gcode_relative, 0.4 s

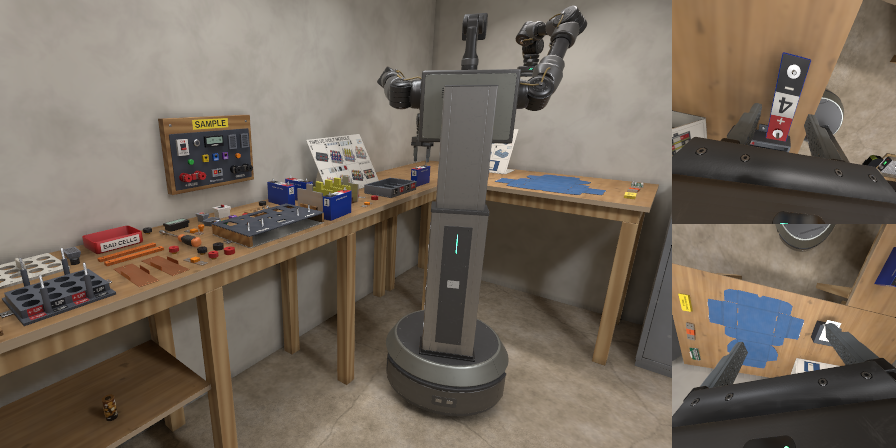R 534 -307 1332, 0 0 -100, 0 100 0, 110. L 530 182 988, 0 0 -100, -43 -90 0, 61. Base. Camera -1724 93 1321, 92 23 -30, 24 -97 0

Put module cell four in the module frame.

T2 G91 G1 X0.1 Y-0.4 Z-42.0
